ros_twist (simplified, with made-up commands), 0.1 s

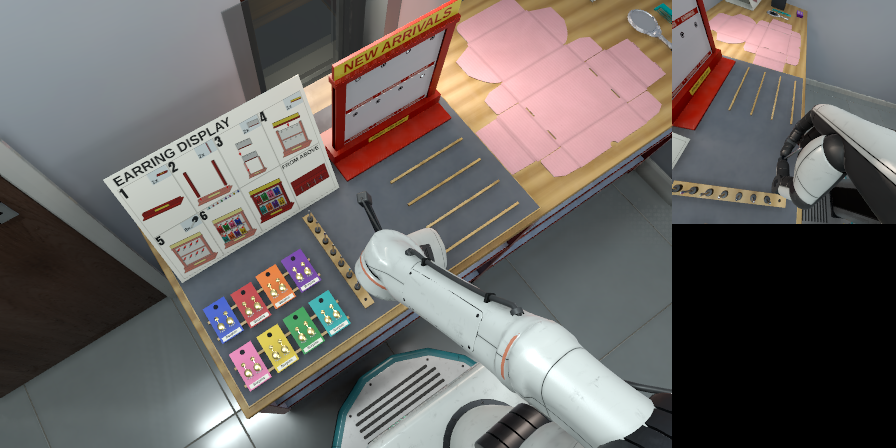R 450 -64 126, 30 19 -94, -24 -93 -27, 0, tips 24 49 154, 26 77 157, 9 64 89, -15 60 80, -31 59 72. Base. Camera 259 200 1096, 30 -20 -93, -56 -83 0

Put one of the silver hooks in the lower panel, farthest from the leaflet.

twist: {linear: {x: 0.116, y: -0.186, z: 0.072}, angular: {x: 0.54, y: -0.52, z: -0.52}}
gripper: {position: 0.000}
thumb: {thumb_x: 0.000, thumb_y: 0.000, thumb_z: 0.000}
index: {index_x: 0.000, index_y: 0.000, index_z: 0.000}
middle: {middle_x: 0.000, middle_y: 0.000, middle_z: 0.000}
ring: {ring_x: 0.000, ring_y: 0.000, ring_z: 0.000}
little: {little_x: 0.000, little_y: 0.000, little_z: 0.000}
cmd_vel: {linear: {x: 0.000, y: 0.000}, angular: {z: 0.00}}
